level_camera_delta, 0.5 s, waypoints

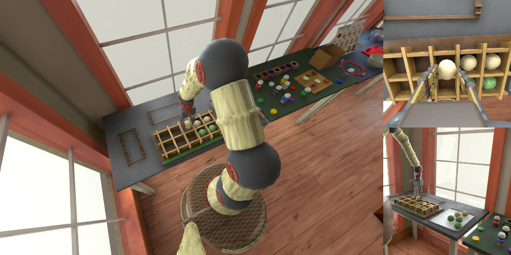R -22 816 499, 1 100 1, 90 -1 43, 51. Base. Camera 1726, 0 87 50, 100 0 0

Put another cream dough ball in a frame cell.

R495501499500499501499 B500500500
